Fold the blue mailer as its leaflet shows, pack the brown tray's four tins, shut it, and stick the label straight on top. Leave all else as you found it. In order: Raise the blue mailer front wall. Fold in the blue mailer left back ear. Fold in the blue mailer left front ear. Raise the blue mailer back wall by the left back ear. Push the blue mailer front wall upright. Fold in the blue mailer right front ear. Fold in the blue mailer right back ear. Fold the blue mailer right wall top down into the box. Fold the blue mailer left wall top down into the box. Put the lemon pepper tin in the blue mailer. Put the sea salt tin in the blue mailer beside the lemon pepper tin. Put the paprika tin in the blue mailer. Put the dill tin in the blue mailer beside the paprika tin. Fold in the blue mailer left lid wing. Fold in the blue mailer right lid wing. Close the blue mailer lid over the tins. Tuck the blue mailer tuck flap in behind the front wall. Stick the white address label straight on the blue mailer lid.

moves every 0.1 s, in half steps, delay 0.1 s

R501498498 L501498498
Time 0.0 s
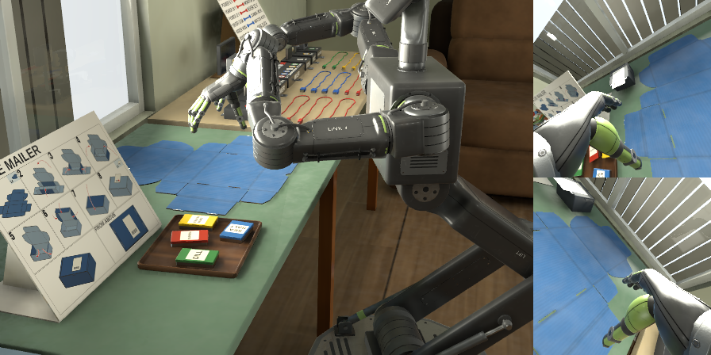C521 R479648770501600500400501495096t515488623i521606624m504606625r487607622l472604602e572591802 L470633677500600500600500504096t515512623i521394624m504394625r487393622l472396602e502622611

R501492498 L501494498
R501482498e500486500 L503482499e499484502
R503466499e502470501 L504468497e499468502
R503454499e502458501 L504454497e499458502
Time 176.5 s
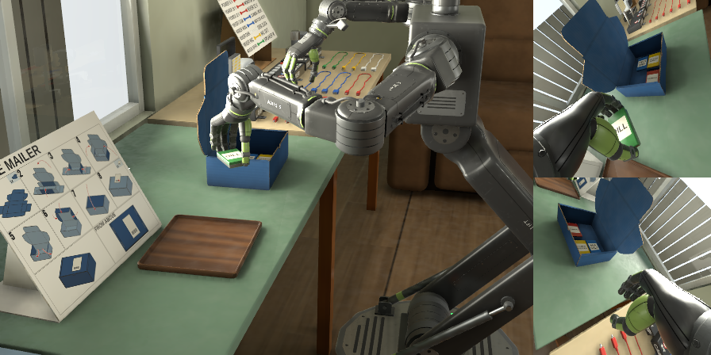C521 R526633789502600501407502462040t515519624i521574625m504574625r488575622l472577609e618591826 L481643654500600500540500409074t516498625i521409626m504408625r487408622l472412610e542603578

hold
hold
hold
Lt501470498
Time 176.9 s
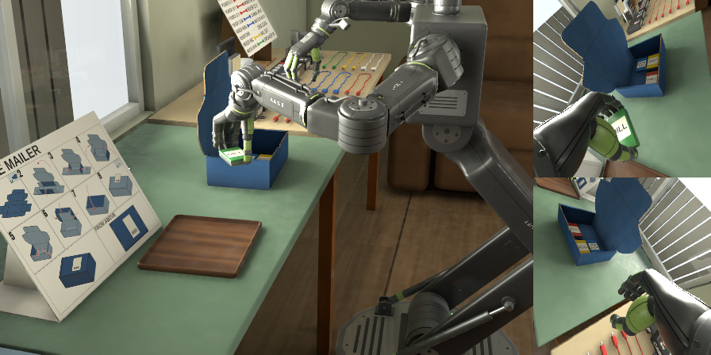C521 R528633790501600501407502463040t515519624i521574625m504574625r488575622l472577609e619591826 L482642654499600500540500408074t514498625i521409626m504408625r487408622l472412610e542602578

hold
L506498507500506500500
L515496538500526500500
L524494571500548500500
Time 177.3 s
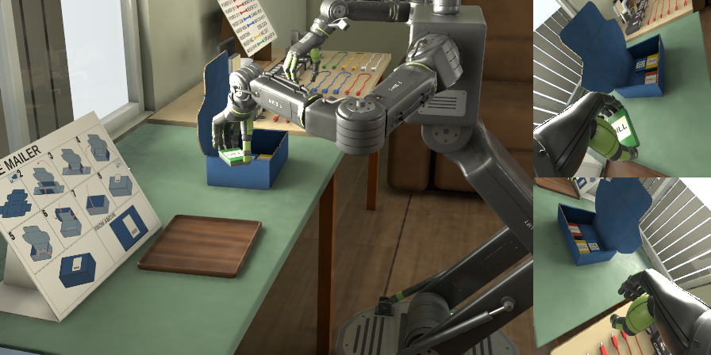C521 R528633790502600501407502463040t515519624i521574625m504574625r488575622l472577609e619591826 L483642655500600500537500407074t514498625i521409626m504408625r487408622l472412610e542603578

L527494588500556500500
L525496592500556500500
L522500599500554500500
L510504600500546500500
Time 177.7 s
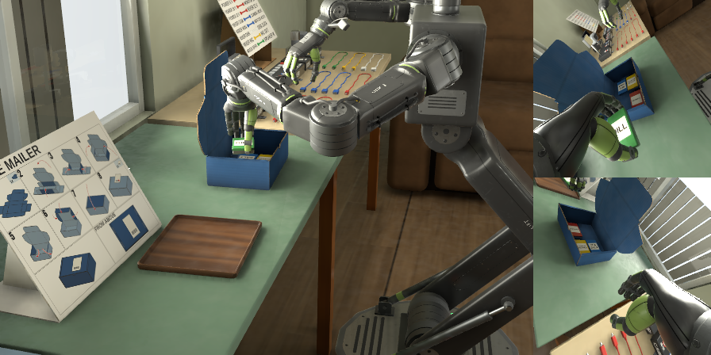C521 R528633790502600501407502463040t515519624i521574625m504574625r488575622l472577609e619591826 L488642674500600500497500400074t514498625i521409626m504408625r487408622l472412610e530607590

L493510603500528500500e445510598
L477516604500512500500t502470498m500510499e454506598
L467522602500504500500e461506601
L467522593e471504595
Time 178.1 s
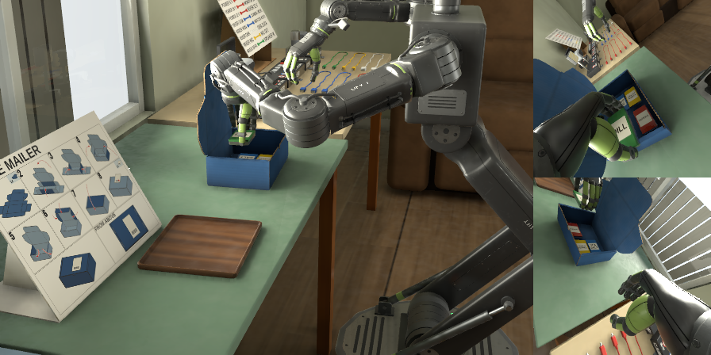C521 R528633790501600501407502463040t515519624i521574625m504574625r488575622l472577609e619590826 L485645697501600500478500402074t515498625i521409626m504408625r487408622l472412610e519610611

L481510553
L495502515
hold
L501498494
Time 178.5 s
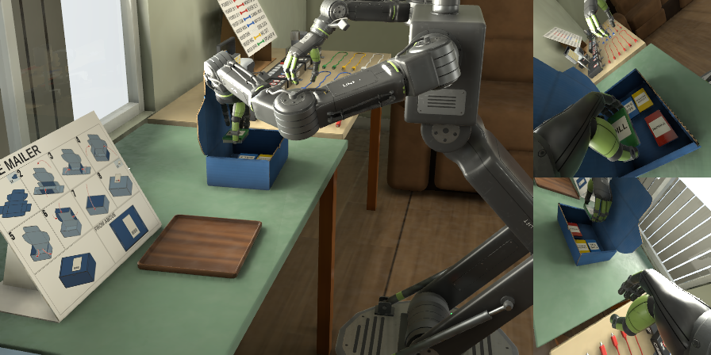C521 R528633790502600501407502463040t515519624i521574625m504574625r488575622l472577609e619590826 L481647707500600499478499402074t516498625i521409626m504408625r487408622l472412610e515610623

L498504499502500501500
L492528512
L491554518
L494570513
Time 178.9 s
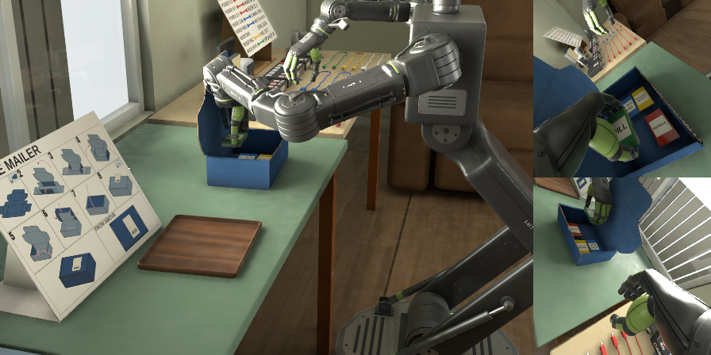C521 R528633790501600501407502463040t515519624i521574625m504574625r488575622l472577609e619590826 L480652709500600500478500402074t516498625i521409626m504408625r487408622l472412610e515612624

L499576502
L502576496
L502568496
L502552496
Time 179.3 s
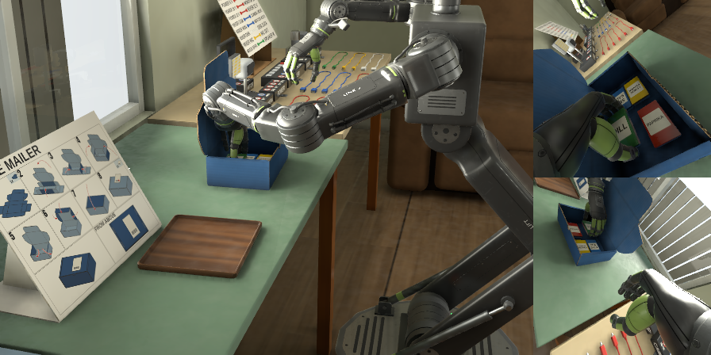C521 R528633790502600501407502463040t515519624i521574625m504574625r488575622l472577609e619590826 L479668710500600500478500402074t516498625i521409626m504408625r487408622l472412610e517619628

L503532499
L503514499
hold
hold
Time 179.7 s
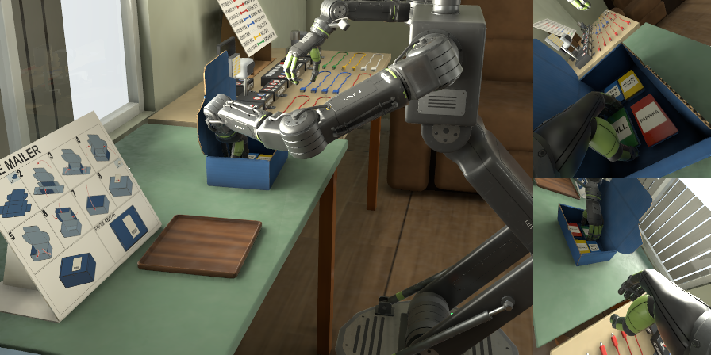C521 R528633790501600501407502463040t515519624i521574625m504574625r488575622l472577609e619590826 L480674710500600500478500402074t516498625i521409626m504409625r487408622l472412610e518623629

Lt500479500i499511501m500506500r500503500
Lt500494500i500503500m500502500r500501500
Lt500501500i500499500m500499500r500499500l500499500
Lt500503500i500497500m500497500r500496500l500497499
Lt500503500i500496500m500496500r500496500l500496499
hold
Li500499500
Lm500498500r500499500
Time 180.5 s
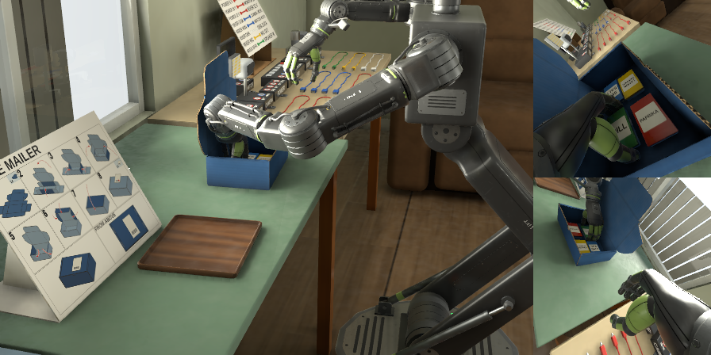C521 R528633790502600501407502463040t515519624i521574625m504574625r488575622l472577609e619590826 L480674710500600500478500402083t516502624i521404626m504405625r487404622l472408608e518623629

hold
hold
R496490489500502504500 L501484498
R478460458498510514500 L501436498m500501500e484466492
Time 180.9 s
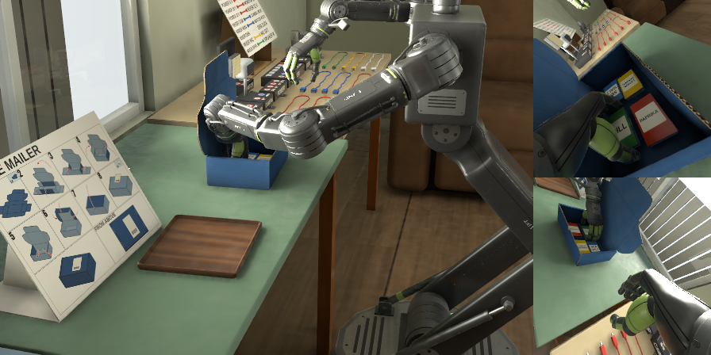C521 R528633790501600501407501463040t515519624i521574625m504574625r488575622l472577609e619590826 L480674710500600500478500402084t516503624i521404626m504403625r487403622l472408608e518623629

R460430426494516526500 L501390494499496497500m501500500r500499500l500496498
R454416411493520532500 L507378472500482491500i500499500m500499500l500495498
R453416409493520534500 L514394447501466483500m500499500
R453418409493520534500 L520420425501452474500t499501500l500498499
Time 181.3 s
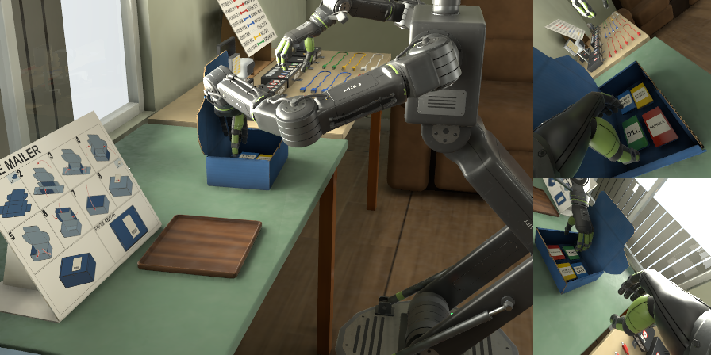C521 R518619775482598498405482475040t515519624i521574625m504574625r488575622l472577609e612591827 L481653706504600500487501401084t516503624i521404626m504403625r487403622l472403606e516614624

R451418408493520534500 L522440413501444470500
R448420409493522532500 L512454409506442465500
R443426411494520531500e368494457 L496462410511444463500e540486417
R428442413499518526500e365490440 L478474412515448459500e539490432
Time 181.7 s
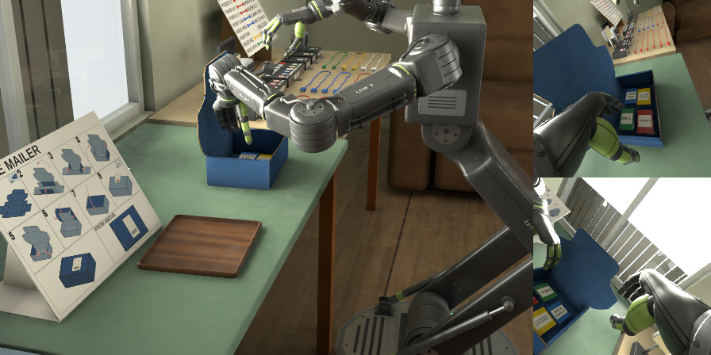C521 R506602756459591498409459490040t515519624i521574625m504574625r488575622l472577609e590593823 L484641688525596509528502404086t515504624i521403626m504403625r487403622l473405607e522611605

R413458417502516519500e365490425 L462482411521450457500
R403474421507514514500e378492416 L455488412523452456500
R396486426510512511500e393490405 L461490419523456462500
R393490427511510510500e409486403 L478492452513474477500
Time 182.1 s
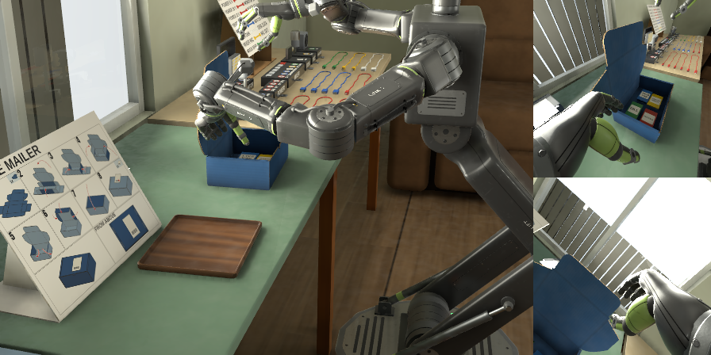C521 R486594738447585505415447499040t515519624i521574625m504574625r488575622l472577609e562591807 L477637671546581536561501421086t515504624i521403626m504403625r487403622l473406607e529610592

R402490436510510507500
R442494464506506505500 L503498504500500500500
hold
hold
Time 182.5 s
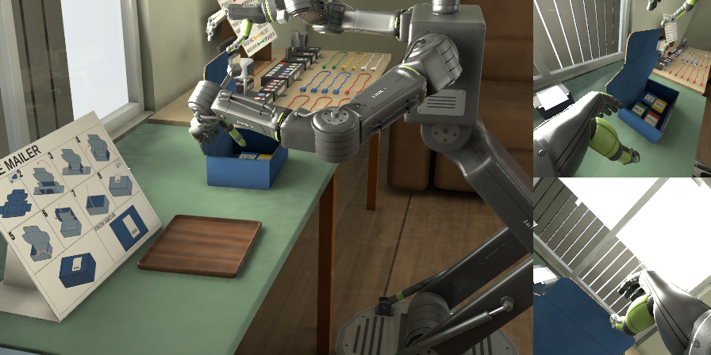C521 R469592727444582513417444501040t515519624i521574625m504574625r488575622l472577609e546588789 L475637667548576543567500426086t515504624i521403626m504403625r487403622l473406607e532610589

hold
hold
hold
R501500503
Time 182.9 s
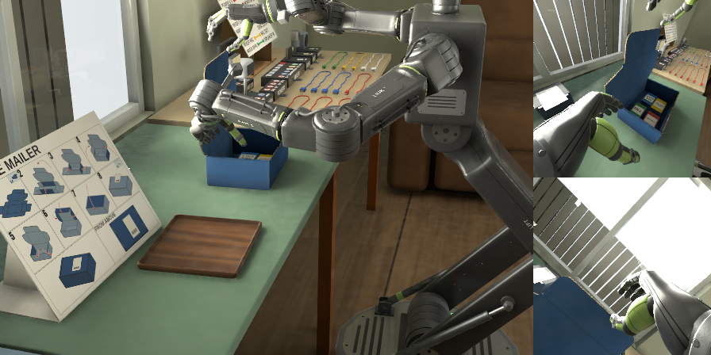C521 R470592728444582513418443501040t515519624i521574625m504574625r488575622l472577609e546588790 L475636667547577543567500426086t515504624i521403626m504403625r487403622l473406607e532610589

hold
hold
hold
hold
R501516503 L458502504513478491500t500493500i500506500m500508500r500507500l500506502
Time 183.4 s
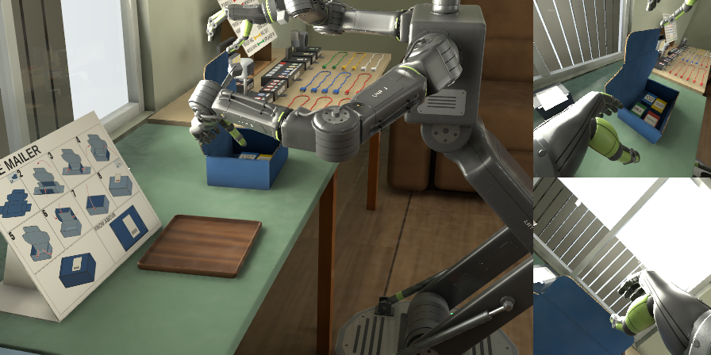C521 R470593728444582513417444501040t515519624i521574625m504574625r488575622l472577609e547588790 L475636667548577543567500426086t515504624i521403626m504403625r487403622l473406607e532610589

R500532504 L414508508527456484500t500488500i500511500m500512500r500512500
R500540504 L397512511532450480500t500489500i500511500m500511500r500511500l499505501
R500536504 L398510514534448481500i500502500m500502500r500505500
R502536505500502500500 L399510521534446481500i500502500m500502500r500502500l499498499
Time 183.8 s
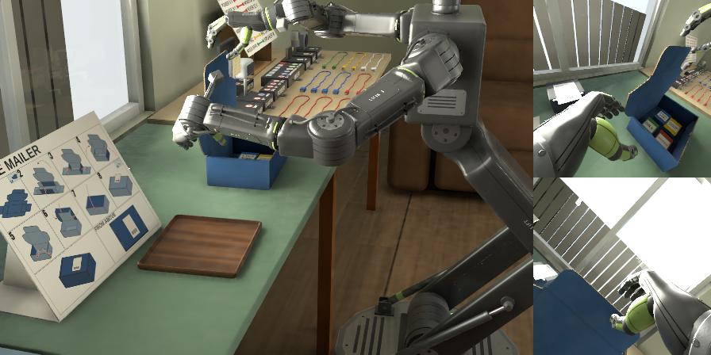C521 R469598728444582513417444501040t515519624i521574625m504574625r488575622l472577609e547592791 L460637669541564565583503444065t515493624i521413626m504413625r487413622l473415610e530614595

R505534504 L411514533530450483500t500491500i500504500m500503500
R504522502 L451516570520466490500t500499500i500502500m500502500e485524541
L492516596509484495500t501490500i500504500m500503500e488518534
L508508572503494499500t500504500i500499500m500499500e494510522
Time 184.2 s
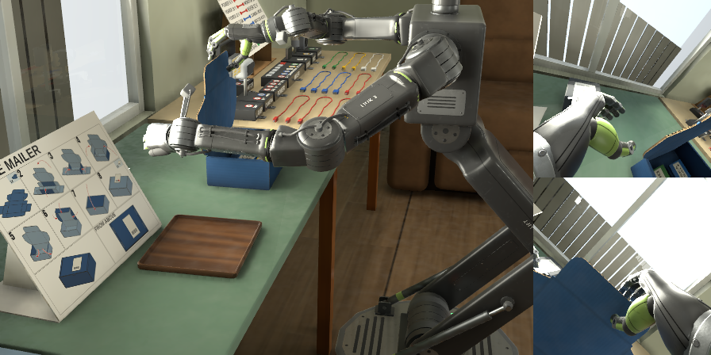C521 R469606729444582514417444501040t515519624i521574625m504574625r488575622l472577609e548596791 L442640678523544587597500474056t515487625i521417626m504416625r487415622l473416611e526620604

Lm500499500
L504498502m500499500
hold
hold
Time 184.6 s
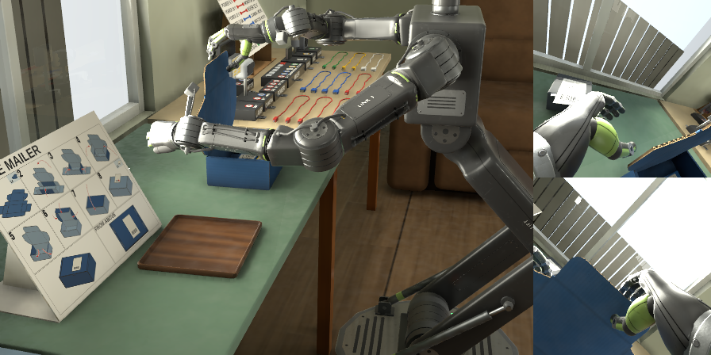C521 R469605729444582514417444501040t515519624i521574625m504574625r488575622l472577609e548596791 L442641687521543588597500477059t515490625i521416626m504416625r487415622l473416611e525621606

hold
R505498504
R505496504 L505496503
hold
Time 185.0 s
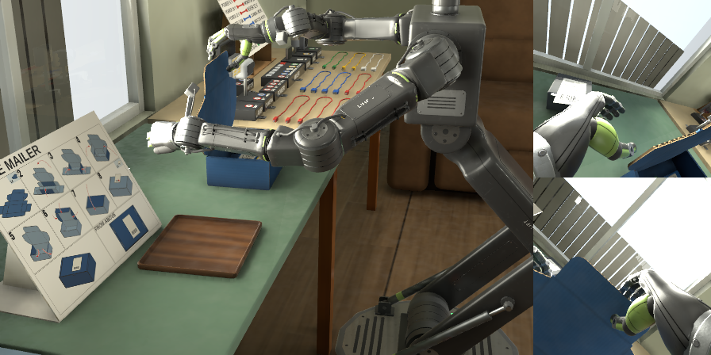C521 R469605729444582514417444501040t515519624i521574625m504574625r488575622l472577609e548596791 L442641687521543588597500477060t515491625i521416626m504416625r487415622l473416611e525621606

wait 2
Rt500504500i500496500m500495500r500495500l500494500
hold
Ri500496500m500495500r500495500l500494500
Rt500503500i500496500m500495500r500495500l501495500
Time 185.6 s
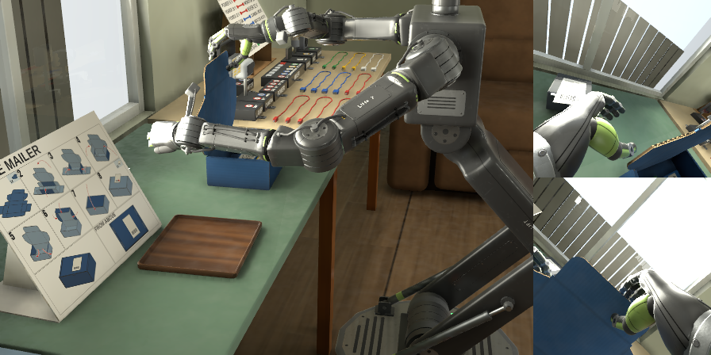C521 R469605729444582514417444501034t515522624i521571625m504571625r488572622l472573609e548596791 L443641687521543588597500477060t515491625i521416626m504416625r487415622l473416611e525621606

Ri500496500m500495500r500495500l501495500
Rt500503500i500496500m500495500r500495500l500495500
Rt500503500i500496500m500495500r500495500l500496500
Rt500503500i500496500m500495500r500495500l500495500
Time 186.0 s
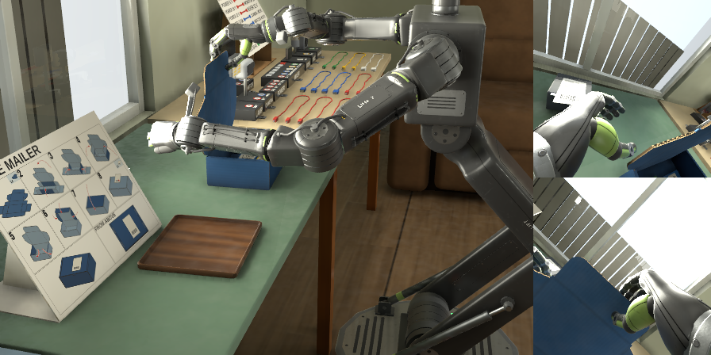C521 R469605729444582514417444501026t515525624i521567625m504565625r488566622l473567609e548596791 L443641687521543588597500477060t515491625i521416626m504416625r487415622l473416611e525621606

Rt500503500i500496500m500495500r500495500l500495500
Rt500503500i500496500m500495500r500495500l500496500
Rt500504500i500496500m500495500r500495500l500496500
Rt500504500i500496500m500495500r500495500l500495500
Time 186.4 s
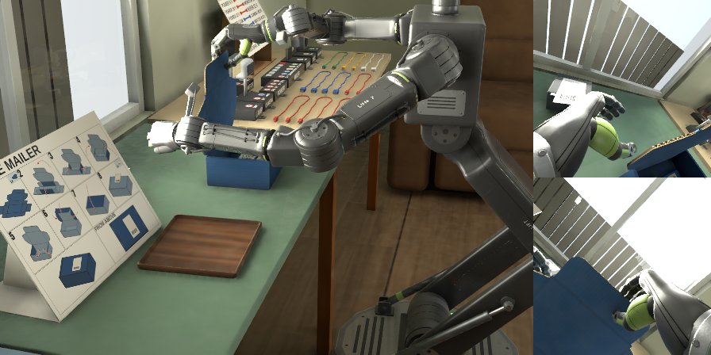C521 R469605729444582514417444501017t515528624i521562625m504559625r488559622l472561609e548596791 L443641687521543588597500477060t515491625i521416626m504416625r487415622l473416611e525621606

Rt500504500i500495500m500495500r500495500
Rt500504500i500495500m500495500r500495500l500495500
Rt499504500i500495500
Rt499504500i500495500
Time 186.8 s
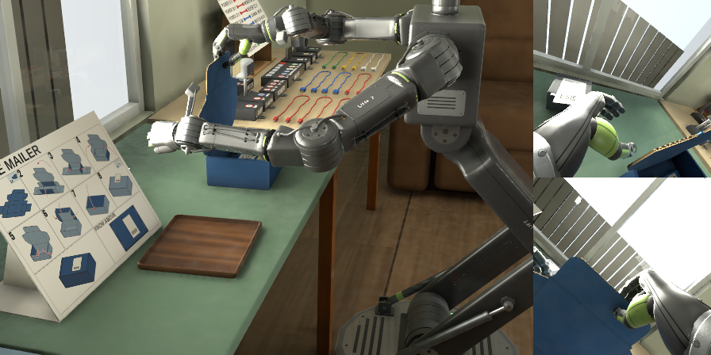C521 R469605729444582514417444501006t516533624i521557625m504552626r488553622l472555609e548596791 L443641687521543588597500477060t515491625i521416626m504416625r487415622l473416611e525621606

Rt500507498i500496498m500498499r500496500l501500500
Rt503523491i499488494m500494496l501499500
Rt505536481i499481490m501490494
Rt505538478i499481490m501490494r501494497l500498499
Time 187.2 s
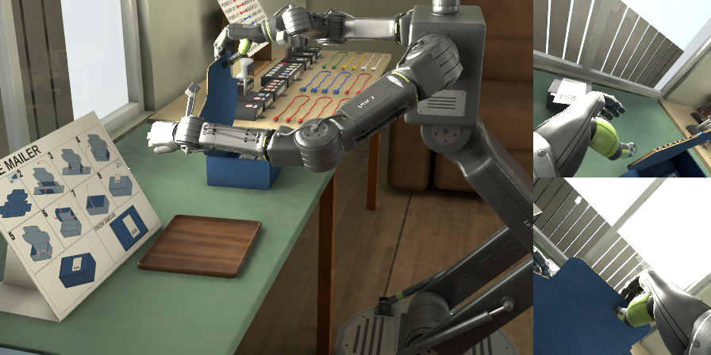C521 R469605729445582514417444501001t515536624i521553625m504550625r488549622l472554609e548596791 L443641687521543588597500477060t515491625i521416626m504416625r487415622l473416611e525621606

R502496501499500502500t505537479i500481491m501489494r501493496l500497499
Rt505535481e501494503
hold
R504496502t505535480
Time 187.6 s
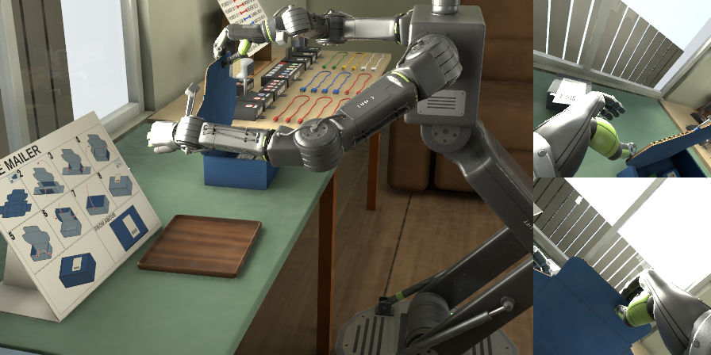C521 R469606729445582513417444501000t516538623i520552624m504550624r487548621l472552609e548596791 L443641687521543588597500477060t515491625i521416626m504416625r487415622l473416611e525621606

R506496501
R514498498500500504500
R521498499501500507500
R521498497
